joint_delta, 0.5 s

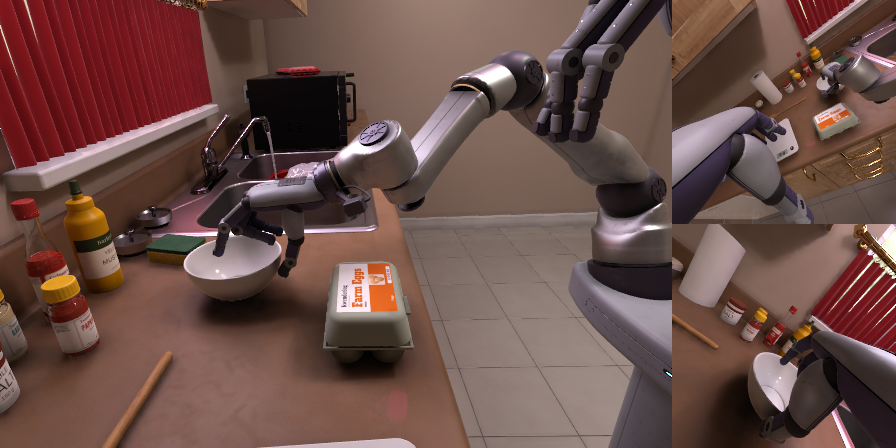R joints -17 50 81 -111 36 110, 770 -78 74, 42 -7 -90, 89 -16 43, 52, tips 17 1 136, 27 101 138, 5 37 99, -11 30 88. L joints -39 1 96 -40 67 43, 429 176 293, 0 0 -100, -100 0 0, 106, tips 17 12 136, 28 -115 137, 6 -116 138, -18 -116 134. Camera 704 469 349, -11 -91 -39, -99 13 -5

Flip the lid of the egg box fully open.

R511537415551477428499t499501501i500500500m500500500r500500500
